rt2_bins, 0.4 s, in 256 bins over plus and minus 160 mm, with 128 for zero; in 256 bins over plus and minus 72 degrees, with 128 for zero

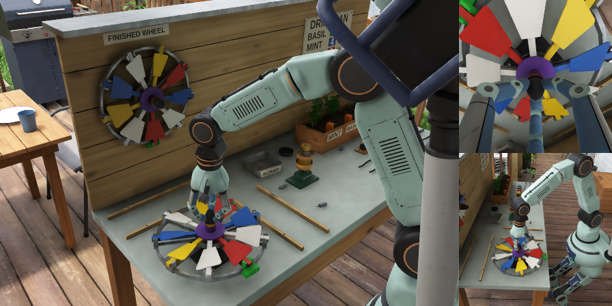R 443 89 973, 1 1 -100, 100 -2 1, 20, tips 0 -18 145, 15 9 145, -15 9 145. Base. Camera -53 729 1607, 49 -72 -49, -82 -57 0

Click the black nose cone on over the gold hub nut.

0 128 127 126 128 128 128 255 128 110 139 149 140 148 107 140 148 128 128 128
